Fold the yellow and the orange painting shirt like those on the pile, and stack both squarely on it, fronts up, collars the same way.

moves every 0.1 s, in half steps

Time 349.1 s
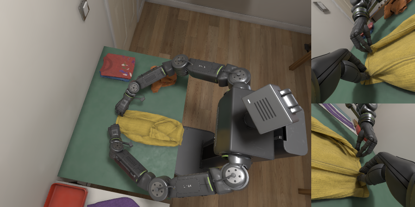C570 R465780330482595475445469422000t513536604i519546606m503543606r489543602l476544593e549717382 L460780307493595530521531407000t512469605i516456606m503456606r489458602l476456592e520721229

Rt500484500i499513499m500517500r499518500l500516500 Lt501511499i502485500m500486500r500484500l499483500
Rt500482500i498514499m501515499r501512500l501513499 Lt500514500i501485499m500486500l501489500
Rt499489500i499508499m501508499r502505499 Lt500510500i500491499m500492499r501492499l500492499
Rt500496500i500503500m501503500l501504499 Lt500503500i500497500m500497500l501496499
Lr500497500
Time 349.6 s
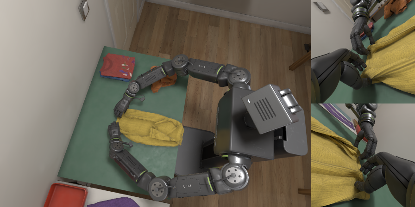C570 R465780330482595475445469422027t513519604i518559605m504559605r490559602l476560592e549717382 L460780307493595530521531407027t513481604i518440605m503441605r490442602l476440592e520721229

Rt500501500 Li500501500
Ri500499500m500499500 Li500501500
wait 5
L503496500
R503492500 L503492500
R504486499 L504486499
R506478500501500499500 L506478497
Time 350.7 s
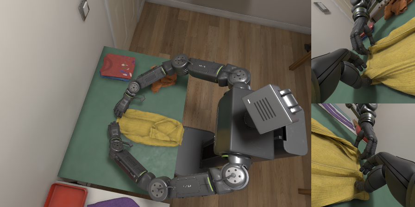C570 R465779330482595475445469422026t513520604i518558605m504559605r490559602l477561591e549717383 L460779307493595530521531407026t513480604i518441605m503441606r489441602l477439592e520721228

R507468502501498499500 L504470496497502500500
R508460503 L506462495
R511456500503496497500 L509456495497504500500
R513460502503496497500 L510460496496504498500
R514468501503496497500 L512468495496504498500
